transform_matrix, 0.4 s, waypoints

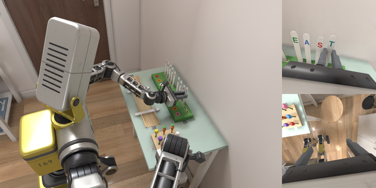R 298 -286 261, 0 0 -100, 0 -100 0, 110. L 638 148 114, 98 -7 -18, -7 -100 -1, 17. Base. Camera 114 -502 947, 26 64 -72, 93 -37 1
right matrix: 1.000 -0.001 0.001 0.298 -0.001 -1.000 0.000 -0.286 0.001 0.000 -1.000 0.261; gripper: 0.110
left matrix: 0.180 -0.068 0.981 0.638 -0.020 -0.998 -0.065 0.148 0.983 -0.008 -0.181 0.114; gripper: 0.017
base: 0.000 0.000 0.000

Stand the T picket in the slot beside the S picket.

left matrix: 0.180 -0.068 0.981 0.638 -0.020 -0.998 -0.065 0.148 0.983 -0.008 -0.181 0.107; gripper: 0.000
